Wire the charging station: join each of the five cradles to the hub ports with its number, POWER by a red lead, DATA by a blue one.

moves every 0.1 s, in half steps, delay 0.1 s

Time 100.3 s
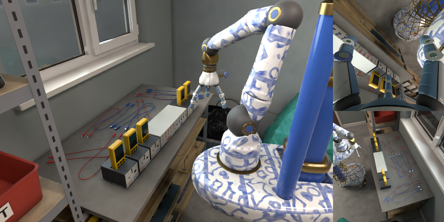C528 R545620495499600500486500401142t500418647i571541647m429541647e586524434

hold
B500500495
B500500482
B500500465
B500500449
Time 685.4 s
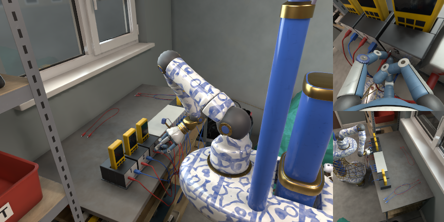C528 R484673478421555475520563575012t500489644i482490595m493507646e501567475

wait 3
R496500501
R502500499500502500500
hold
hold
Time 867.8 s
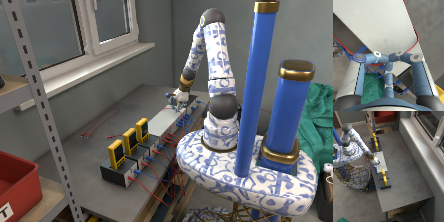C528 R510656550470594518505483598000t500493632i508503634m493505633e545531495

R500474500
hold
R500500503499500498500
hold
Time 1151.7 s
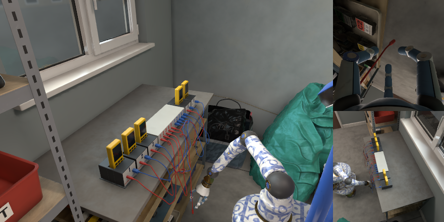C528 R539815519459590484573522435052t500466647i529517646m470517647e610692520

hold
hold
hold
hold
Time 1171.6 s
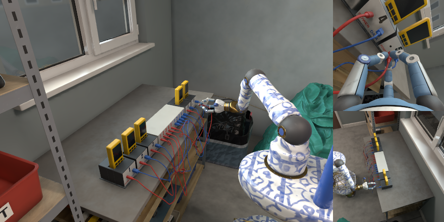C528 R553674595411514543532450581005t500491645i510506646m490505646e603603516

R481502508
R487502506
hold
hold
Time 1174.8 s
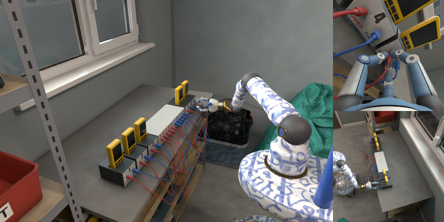C528 R546675599411514544532451581005t500491645i510506646m490505646e600606517

hold
hold
hold
hold
R494500502
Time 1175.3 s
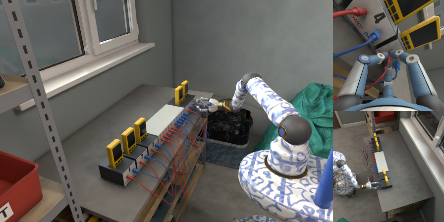C528 R546675599411514544532451581005t500491645i510506646m490505646e600606517

hold
R491498502
hold
R493498504
hold
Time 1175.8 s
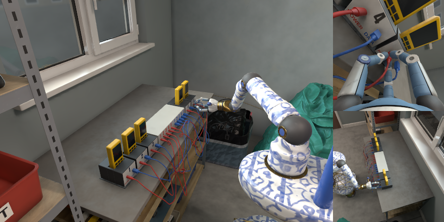C528 R546675599411514544532451581005t500492645i510506646m490505646e600606517

hold
hold
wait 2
R490500503
R487500503
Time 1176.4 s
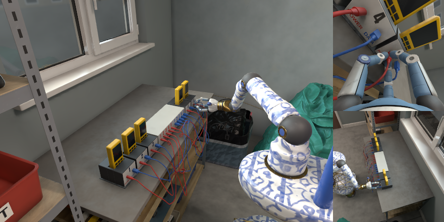C528 R546675599411514544532451581005t500492645i510506646m490505646e600607517

R485498505
R485498505
hold
hold
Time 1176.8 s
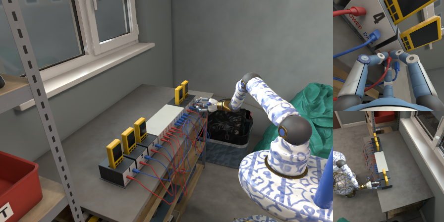C528 R545675599411514544532451581005t500492644i510506646m490504646e600607517

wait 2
R485500505
R484500506
hold
R481500506
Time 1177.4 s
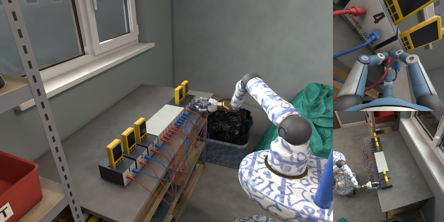C528 R545675599411514544532451581005t500492644i510506646m490504646e600607517

hold
hold
hold
R482500507
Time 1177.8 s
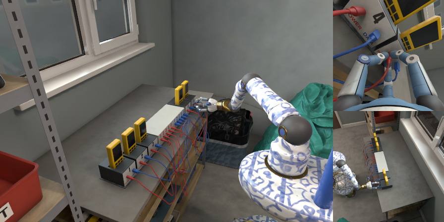C528 R545674599411514544532451581004t500493644i510507646m489503646e600607517

hold
R481500506t500524483
R485504507t500521485i470478471m534491471
R492510509t500516488i476479475m531498476
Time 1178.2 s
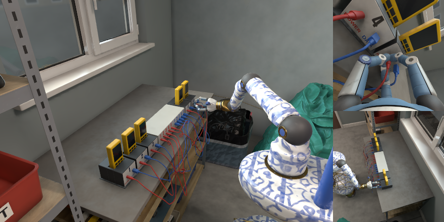C528 R543673599411513543532450581000t500500639i500508641m494487639e599607516

Rt500515489m530499478
hold
hold
hold
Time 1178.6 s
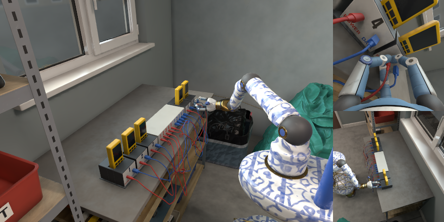C528 R543673599411513543532450581000t500500639i500510641m494487639e599607516

hold
hold
hold
hold
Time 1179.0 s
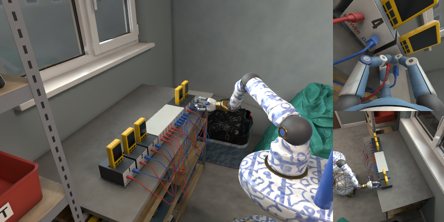C528 R543673599411513543532450581000t500500639i500510641m494487639e599607516

R498510510t500513491i479478479m528500481
R501508507t500508495i485481486m523503488
R502508506t500505498i489484490m519506492
R504508505t500503499i491485492m516507494
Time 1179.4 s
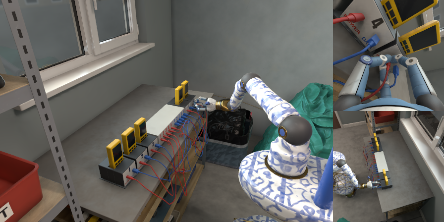C528 R543673599411513543532450581000t500500640i500510642m493487640e599606516

R505508503t500501500i493487494m515508495
R507506502t500501500i494487495m514509496
Rt500500501i495488495m513509497
Ri495488496m512509498
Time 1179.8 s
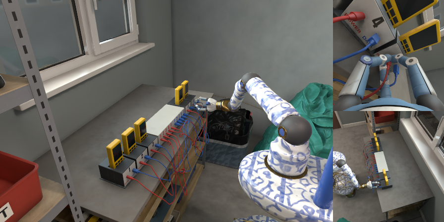C528 R544674599411514543532450581001t500500641i501510643m492488641e600606516

Rt500499501m512510498
Ri495488496
hold
Rt500499501
Ri496488496m512510498
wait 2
R504502499
R507500496
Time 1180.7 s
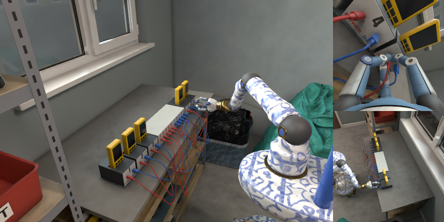C528 R544674599411514543532450581001t500499641i502510644m492488642e600606516

R512498492
R518496487
R524496485
R525496483t500497502i499490497m508511500
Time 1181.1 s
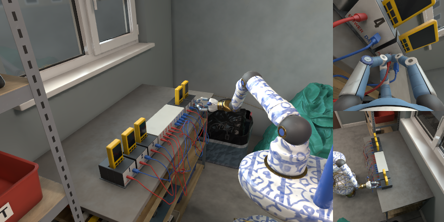C528 R547673597411514544532451581000t500500641i502510644m492488642e601603516

R525496483i498490497m509511500
R527498485t500496505i503493502m506513504
R518500490m506513504
Rt500497504i501492501m507512503
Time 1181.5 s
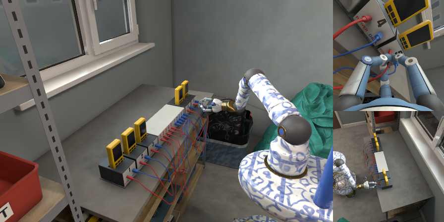C528 R552673593411514544532451581001t500500643i503511646m492489644e603600516

Rt500500503i498491500m508511503
Ri497490499m508511502
Rt500499501i498490498m507511501
R503500497t500502499i494488495m513508498
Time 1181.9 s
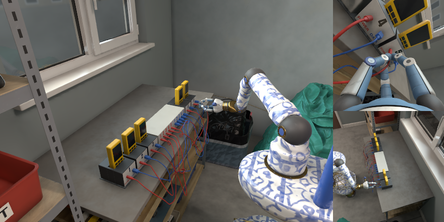C528 R552673593411514543532451581000t500500646i503511649m492490646e603600516

R507498496t500506497i490485492m517505495
R512498492t500508496i487484490m520504493
R516498488m519504492
R518500490
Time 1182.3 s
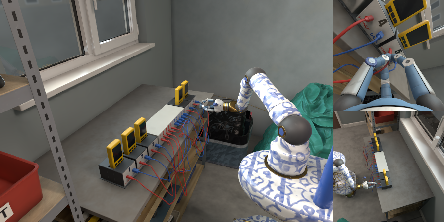C528 R554672592411514543532451581000t500501646i501511648m493489646e604599515

R513500494
R507498496
R503498497
hold
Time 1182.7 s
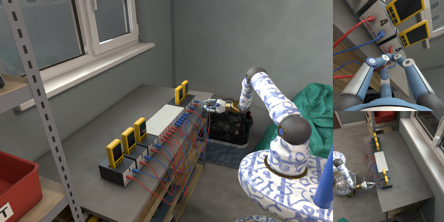C528 R556672590411514543532451581001t500501646i501511648m493489646e605599515

hold
Ri505497501m500506501
hold
Ri505497501m500506501
Ri505497501m500506501
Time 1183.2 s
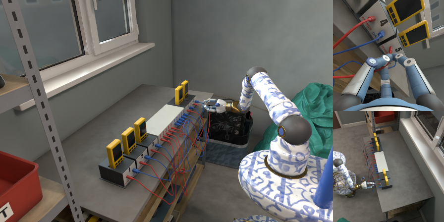C528 R556672590411514543532451581005t500504645i505514650m491492647e605599515

Ri505497501
Ri505497500m500506500
Ri505497500m500506500
Ri505497500m500506500
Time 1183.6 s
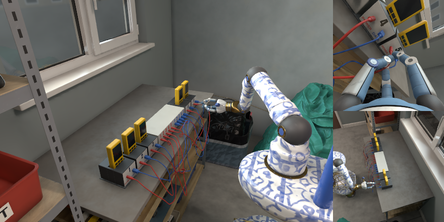C528 R557672590411514543532451581008t500508642i511512650m490496647e605599515

Ri505497500m500506500
Ri504499500m500506500
Ri503500500m500506500
Ri503501500m500506500
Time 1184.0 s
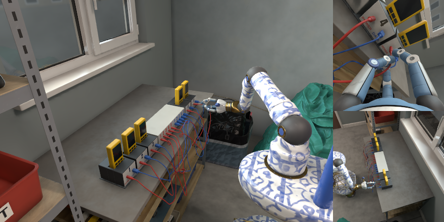C528 R557672590411514543532451581011t500510641i516510651m489501647e605599515

Ri503501500m500505500
Rm499505500
Ri503501500m499504500
Ri503501500
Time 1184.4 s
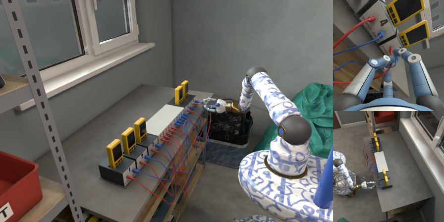C528 R556672590411514543532451581014t500509641i519511650m487505647e605599515

Ri502502500
Rt500498501i502502500m500502500
Rt500496502i502502500
Ri503501500
Rt500496502i503501500
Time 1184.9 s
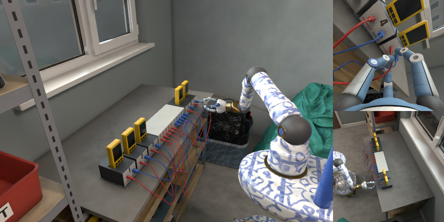C528 R556672590411514543532451581016t500506642i523513650m486507647e605599515

Rt500496501i503501499
Rt500496501i502502499
Rt500496501i502502499
Rt500496501
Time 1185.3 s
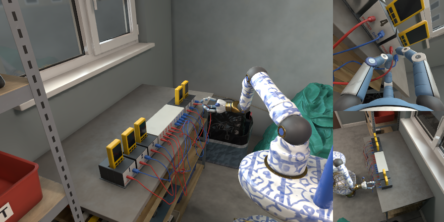C528 R556672590411514543532451581016t500502644i525515650m486507647e605599515

Rt500496501i501500499
Rt500496501i500499499
Rt500496501i499499499
Rt500496501
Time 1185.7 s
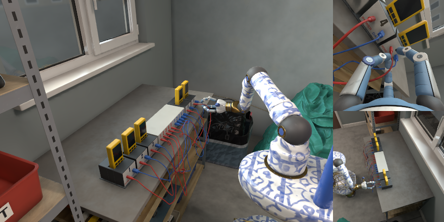C528 R556672590411514543532451581016t500497645i525514648m486507647e605599515

Rt500496501i498499499
Rt500496501
R501502502t500497500
R501504504t500497500i499499499
R499504508t500497500
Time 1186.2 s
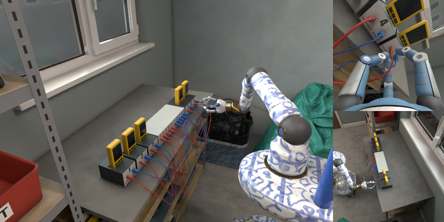C528 R557673591411514543532451581018t500492646i524514648m486508647e605599516

R499504508t500496500i499500499
R498506507t500496501
R498506507t500495501
R499504508
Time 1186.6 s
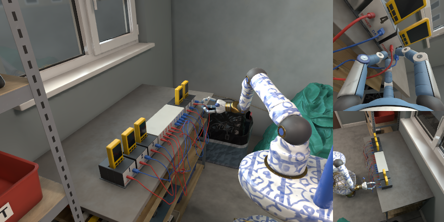C528 R556674592411514543532451581020t500488646i523513647m487508647e605601516

R501504507
R500504506
R498502504
hold
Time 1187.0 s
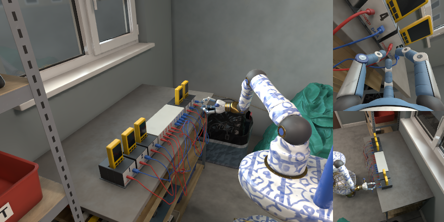C528 R556675594411514543532451581022t500485647i523513646m487508647e605603517

R500500500
hold
hold
hold
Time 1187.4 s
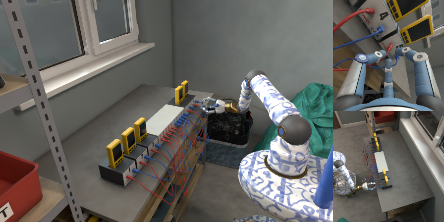C528 R556675594411514543532451581022t500485647i523513646m487508647e605603517

hold
R498500501501500502500t500499500i497498500m499500500
R494502502i492495500
R490502503501502504500t500503499i498498499m504498498
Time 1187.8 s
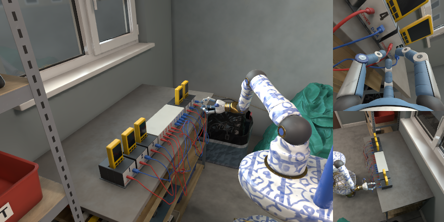C528 R556675594411513543532450581022t500484647i521513647m486508647e605604517

R487500503502502506500t500508497i494496497m510495496
R487502503504502505500t500499500i497498500m499501500
R485502505504502505500i498499501
R485502505502500506500i499500502
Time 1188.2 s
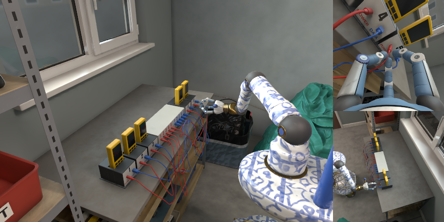C528 R553675595411510545535450579013t500487646i516509646m490506645e605606517

R488502505502500506500i498499501
R488502505502502506500
R488502505
R490500503503500503500
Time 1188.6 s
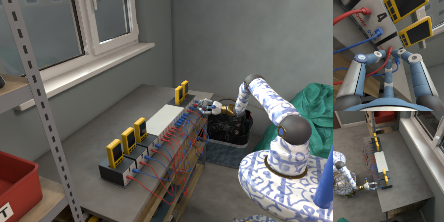C528 R550676596411505546537450578017t500484647i514508647m486508646e604609518

R493500501
hold
hold
hold
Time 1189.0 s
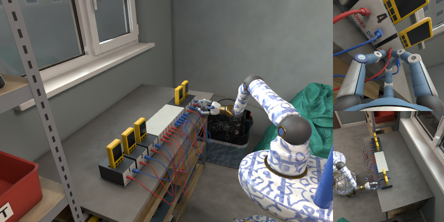C528 R549676597411504546538450578016t500484647i514508647m486508646e604610518

hold
hold
Rm500499501
hold
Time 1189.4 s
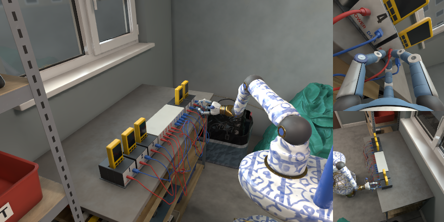C528 R549676597411504546538450578016t500484647i514508647m486508646e604610518

hold
hold
hold
Rm500500499
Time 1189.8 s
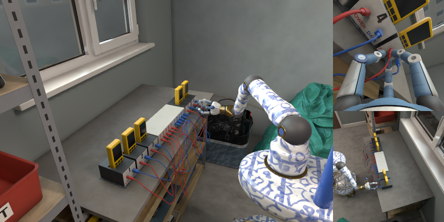C528 R549676597411504546538450578016t500484647i514508647m486508647e604610518

hold
Rm499500499
hold
hold
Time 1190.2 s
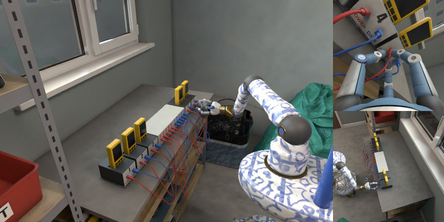C528 R549676597411504545538450578016t500484647i514508647m486508646e604610518

hold
Rt500504500i495497500m503498501
Rt500505500
Rt500505500i495497499m504498500
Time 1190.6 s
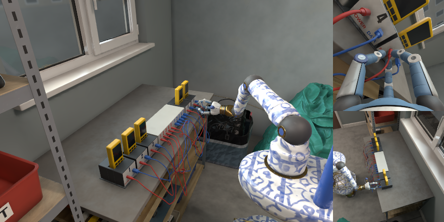C528 R549676597411504545538450578013t500486647i512507647m487507647e604610518

Rt500505500i494497500m505497500
Rt500505500m505497500
Rt500505500i499500500m501500500
Rt500503498i494497497m505497497
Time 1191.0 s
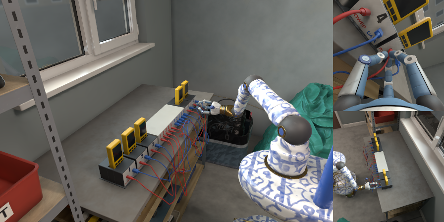C528 R549676596411504545538450578004t500491647i509505648m490505648e604610518

Rt500508496i488493493m512493493
Rt500508495i487492492m513492493
Rt500509495i486492492m514493492
R498500501t500510495i486492492m514492492
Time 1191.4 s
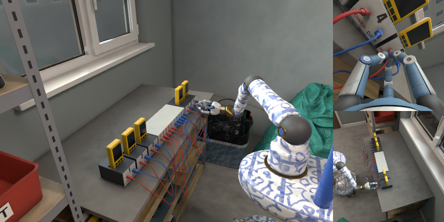C528 R549676596411504545538450578002t500492647i508504647m491505647e604610518

Rt500511494i485492491m515492491
Rt500512494i484491490m516491490
Rt500513493i483491489m517491489
Ri482490489m518490489
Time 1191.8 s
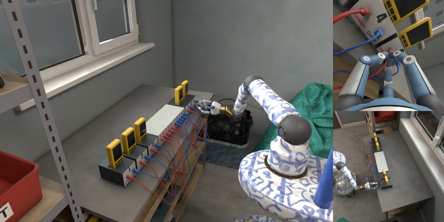C528 R549676597411504545538450578002t500492647i507503647m491505647e604610518

Rt500514492i481490487m519489487
Rt500515492i480489487m520489487
hold
R498498501
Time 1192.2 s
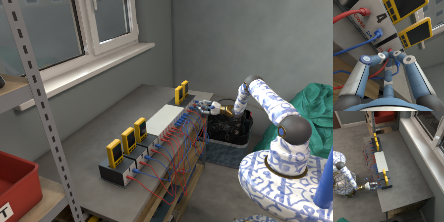C528 R549676597411504545538450578001t500492647i507503647m491505647e604610518

R497496503
hold
R496496501
hold
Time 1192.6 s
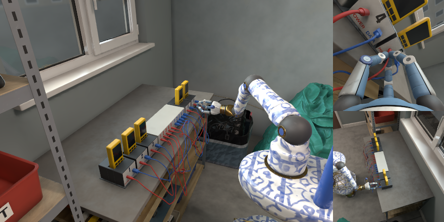C528 R549675597411504546538450578001t500492647i507503647m491505647e604609518

hold
hold
R495498504
hold
hold
